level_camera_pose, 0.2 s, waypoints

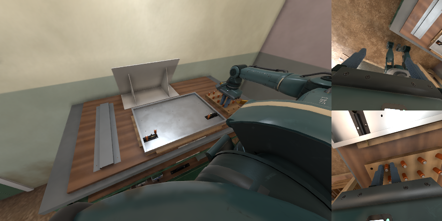R 361 429 536, 0 100 0, -40 0 92, 19. L -384 111 -4, 0 100 0, 78 0 63, 110. Base. Head -39 42. Camera 483, 0 67 74, 100 0 0
R590607384500600500460500592019 L404528249500600500578500563110 B500500500 E500500

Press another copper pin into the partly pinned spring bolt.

R590607384500600500460500592000 E501499
